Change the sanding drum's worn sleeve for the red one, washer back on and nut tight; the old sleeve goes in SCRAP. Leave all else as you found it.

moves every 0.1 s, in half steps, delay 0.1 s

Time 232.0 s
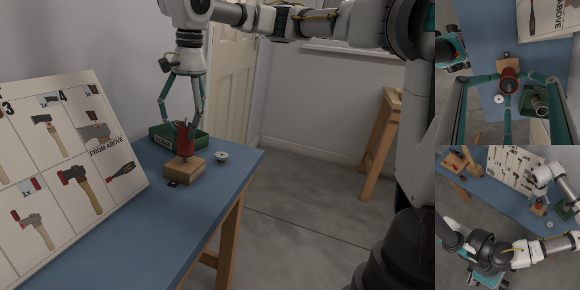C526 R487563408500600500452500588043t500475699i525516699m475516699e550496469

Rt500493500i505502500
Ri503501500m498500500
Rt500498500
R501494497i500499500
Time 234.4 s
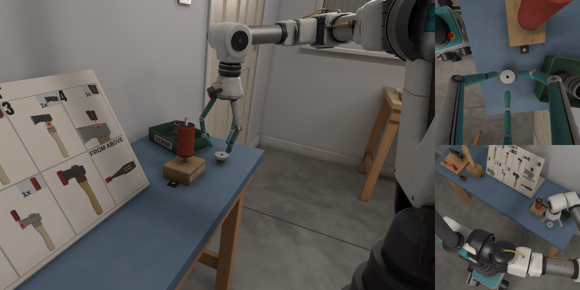C526 R512582431500600500452500588054t500467699i529517699m471516699e586498477

hold
hold
hold
R499510498e503494501
R499522498
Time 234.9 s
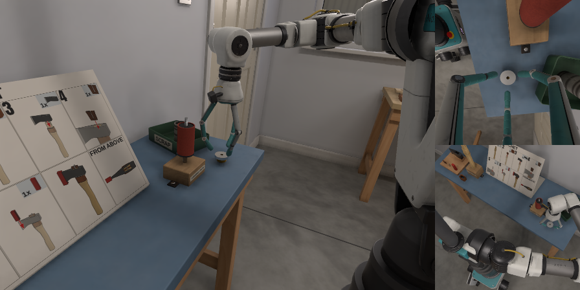C526 R512583431500600500452500588054t500467699i529517699m471516699e586498477

R500530500
R502530499
hold
R501508497
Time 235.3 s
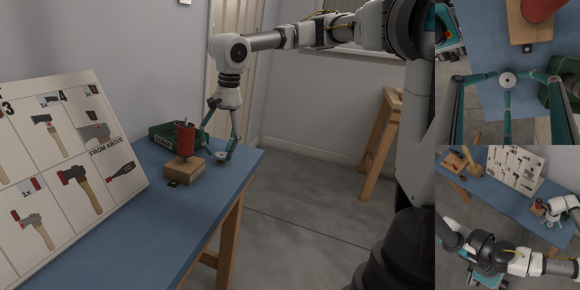C526 R512589431500600500452500588054t500467699i529517699m471516699e586499477

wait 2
R501498497
hold
Rt500504500i496498500m504498500
hold
Rt500504500i496498500m504498500
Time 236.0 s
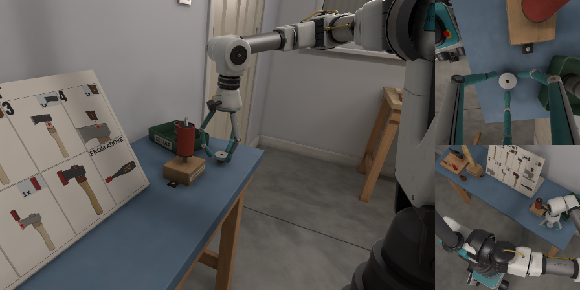C526 R512589431500600500452500588049t500469699i527516699m473515699e586499477

Rt500504500i496498500m504498500
Rt500504500i496498500m504498500
Rt500504500i496498500m504498500
Rt500504500i496497500m504498500
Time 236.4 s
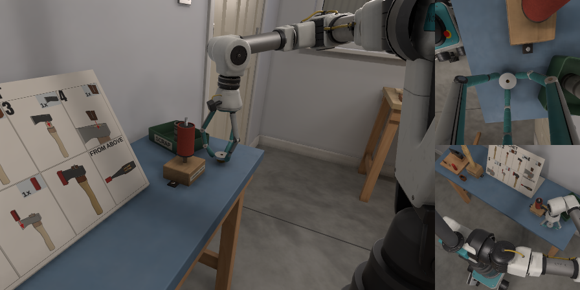C526 R512589431500600500452500588040t500474699i523514699m477513699e586499477

Rt500501500i497498500m502499500
Rt500505499i492495498m507496498
Rt500509497i487492495m512492496
Rt500511497i486492495m514492496
hold
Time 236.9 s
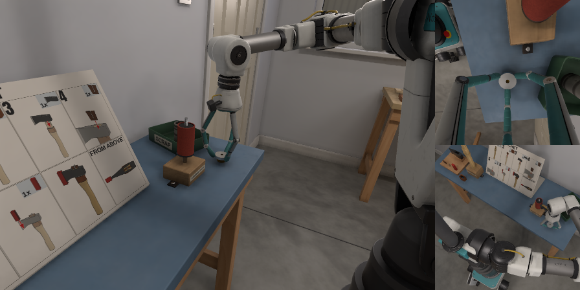C526 R512589431500600500452500588036t500475699i521512699m479512699e586499477

hold
R499476496
R496452495
R486418486
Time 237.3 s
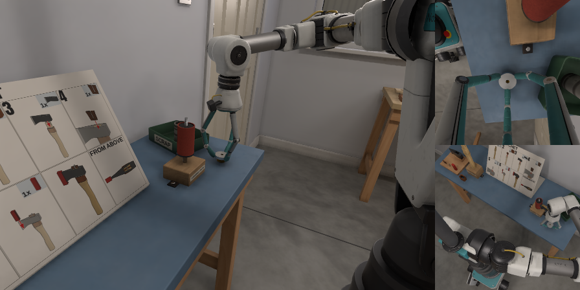C526 R511588431500600500452500588036t500476699i521512699m479512699e586498477

R477396476
R464380464
R454376455
R447378447
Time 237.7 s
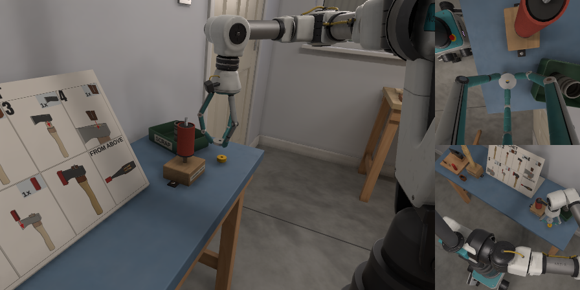C526 R507572428500600500452500588036t500476699i521512699m479512699e580496477

R441384442e411472489
R436392440
R434404439
R436424440
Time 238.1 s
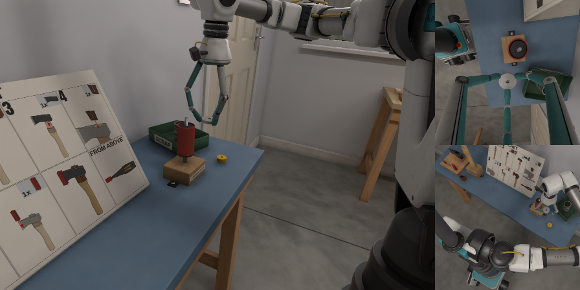C526 R498554419500600500452500588036t500476699i521512699m479512699e563491474

R442446444
R453478453
R464502464
R479522478
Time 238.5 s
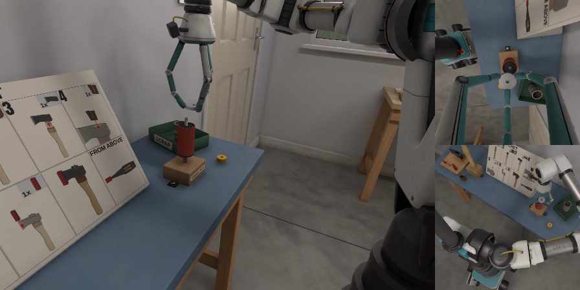C526 R488546411500600500452500588036t500476699i521512699m479512699e551489470

R489528487
R498522494
hold
hold
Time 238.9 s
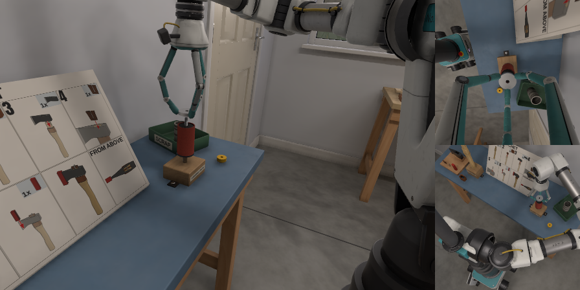C526 R486550409500600500452500588036t500476699i521512699m479512699e549491469

R501498497
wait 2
R501500497
R501504497
R501508497
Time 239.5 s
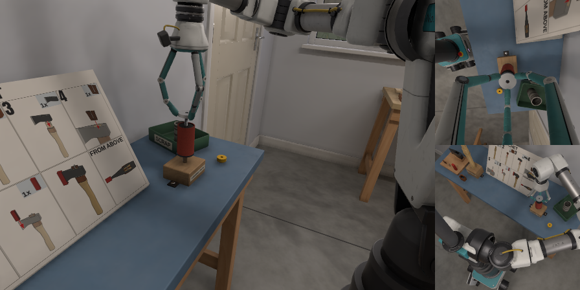C526 R486550409500600500452500588036t500476699i521512699m479512699e550491469

R501510497
R501514497
R501518497
R501524497m513492495
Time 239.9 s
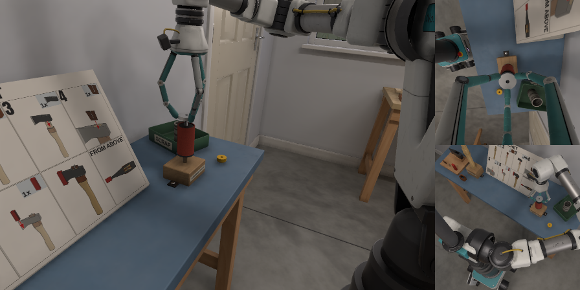C526 R486553409500600500452500588036t500476699i521512699m479512699e550492469

R501524497
R501518497
hold
R501500497
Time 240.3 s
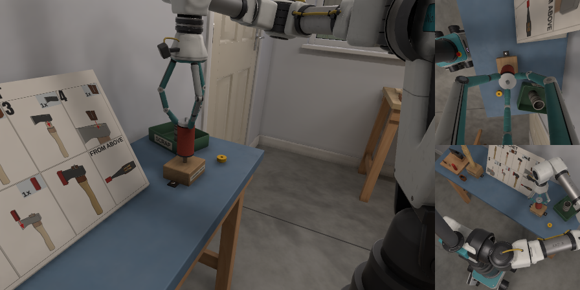C526 R486557409500600500452500588036t500476699i521512699m479512699e550494469

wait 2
Rt500505499i493496498m506496498
Rt500501500i500500501m500500501
Rt500499500i501500500m499500500
Rt500498500i501501500m499501500
Ri501500499
hold
R501484497
R501462497
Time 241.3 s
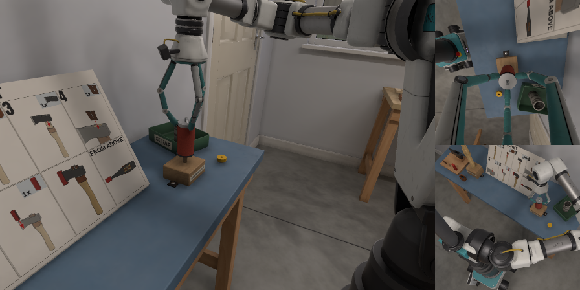C526 R486557409500600500452500588041t500473699i523513699m477513699e550494469

R504444501
R513440506i501501500
R529456522t500499500m499500500
R549480538m499501500
